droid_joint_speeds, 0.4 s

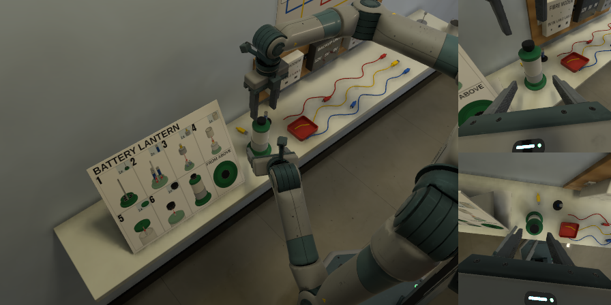R joints 85 12 -80 88 -96 98 87, 617 19 207, 0 -1 -100, -21 -98 0, 65. L joints 8 15 -20 128 -152 74 -6, 569 60 85, 63 -53 -57, -65 -76 0, 96. Torso joints 760. Base. Camera 130 745 1123, 40 -46 -79, -76 -65 0

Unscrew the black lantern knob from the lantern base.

[-0.03, 0.00, 0.04, 0.02, -0.03, 0.04, 1.69, 0.49, 0.08, -0.12, -0.09, -0.38, -0.07, -0.24, -0.10, 0.32, 0.000, 0.000, 0.000, 0.000]
